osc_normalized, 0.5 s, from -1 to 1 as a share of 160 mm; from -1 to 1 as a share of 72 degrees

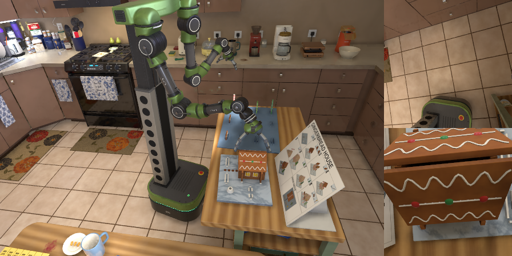R 650 -311 131, 14 -49 -86, -96 -27 0, 126, tips 0 -83 140, 12 83 142, -12 82 142. L 229 574 206, -26 49 -83, 95 -2 -30, 126, tips 0 83 140, 12 -83 141, -12 -82 142. Base. Camera 809 -1265 942, -37 73 -57, 91 42 -6

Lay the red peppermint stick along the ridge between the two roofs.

[-0.072, 0.206, 0.209, 0.005, -0.020, 0.068, -0.94, 0.000, 0.088, 0.037, 0.000, -0.089, 0.030, 0.000, -0.096, 0.034, 0.000, 0.000, 0.000, 0.000, 0.000, 0.000, -1.00, 0.000, 0.000, 0.000, 0.000, 0.000, 0.000, 0.000, 0.000, 0.000, 0.000, 0.000, 0.000]
